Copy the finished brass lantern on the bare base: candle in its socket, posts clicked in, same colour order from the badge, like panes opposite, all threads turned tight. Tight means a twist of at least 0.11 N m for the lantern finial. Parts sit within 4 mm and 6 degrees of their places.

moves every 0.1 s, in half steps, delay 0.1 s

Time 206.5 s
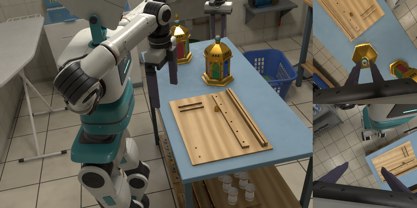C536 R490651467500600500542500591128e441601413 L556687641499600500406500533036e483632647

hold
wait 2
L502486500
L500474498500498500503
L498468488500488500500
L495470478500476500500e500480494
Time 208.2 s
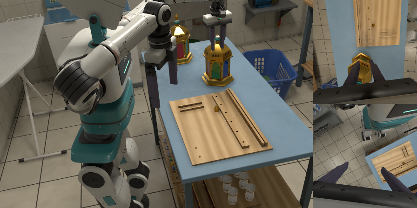C536 R490651467500600500542500591128e441601413 L552692617500600500405500469039e483632647

L493534452498464500500
L493532452498464500500
L491532452500464502500
L491534452500464500500
L491534452500464500500
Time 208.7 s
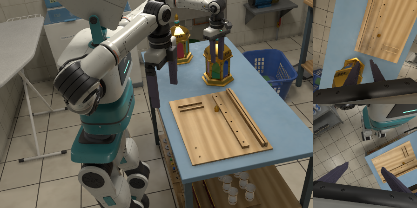C536 R490651467500600500542500591128e441601413 L550701604500600500422500438039e487632644

L491532452500462500500
L493532452498462500500
L493534452498464500500
L493534452500464500500e519498478
L491532452500464500500
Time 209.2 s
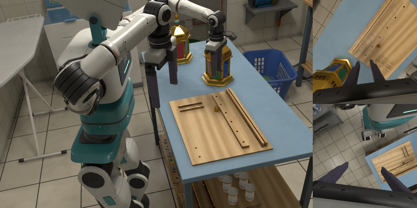C536 R490651467500600500542500591128e441601413 L547711590500600500448500414039e492633640

L491532452500464500500
L493534452500464500500
L493532452500464500500
L491532452498464500500
L491534454498464500500
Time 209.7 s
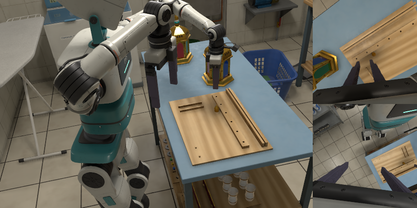C536 R490651467500600500542500591128e441601413 L545720577499600500481500402039e498634632

L493536454500464500500
L493536460500466500500
L493532468500470498500
L496528480500480498500
L500520490500490500500
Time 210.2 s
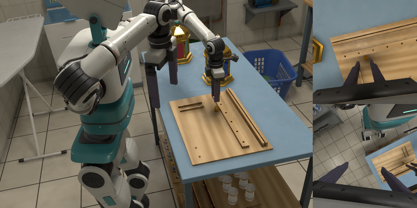C536 R490651467500600500542500591128e441601413 L543730565500600500514500401039e503637624

L502510498
L500504500
hold
hold
hold
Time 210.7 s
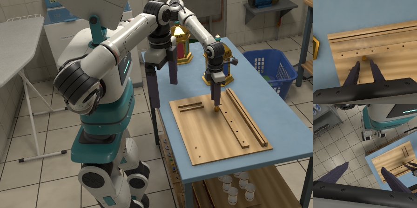C536 R490651467500600500542500591128e441601413 L543733564500600500518500402039e504639623

L500512502e500496498
L500528504e502506498
L500544502
L500554500
L500548500
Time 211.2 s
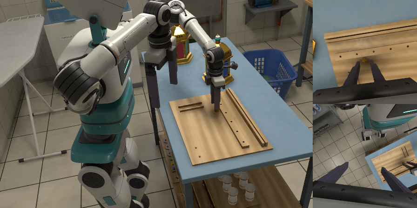C536 R490651467500600500542500591128e441601413 L542740565499600500518500402039e505641622

L500532500
L500514500
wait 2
L500498500500500500495
hold
L500500500
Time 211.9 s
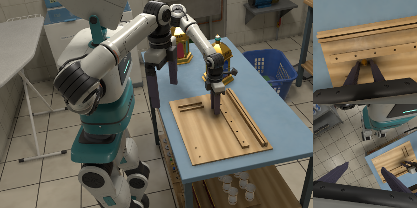C536 R490651467500600500542500591128e441601413 L542746565500600500518500402039e506645621

hold
L500500500500500500495
hold
L500500500500500500495
hold
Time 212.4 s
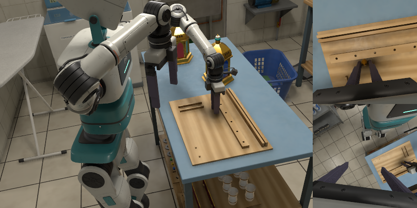C536 R490651467500600500542500591128e441601413 L542746565500600500518500402029e506645621

L500500500500500500495
hold
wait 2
L500488502500498500495
L500474504500494500500
L504458518500484500500
